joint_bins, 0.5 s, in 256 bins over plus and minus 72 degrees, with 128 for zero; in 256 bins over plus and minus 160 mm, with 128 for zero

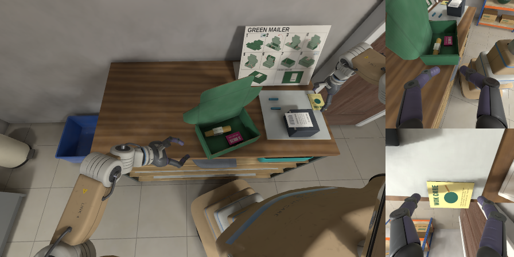R joints 96 44 -133 39 -67 27 113, 421 -596 45, -4 -10 -99, 92 -38 0, 118, tips 0 -68 146, 0 66 147. L joints 79 60 -78 103 -54 31 143, 393 185 179, 1 -79 -62, -100 -1 0, 40, tips 0 29 146, 0 -28 147. Torso joints 489. Base. Camera 193 235 810, 39 -17 -91, -39 -92 0

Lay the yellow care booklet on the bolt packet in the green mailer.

122 125 118 112 134 143 121 236 128 129 128 128 128 128 128 128 128 128 128 128 128 82 128 128 128 128 128 128 128 128 128 128
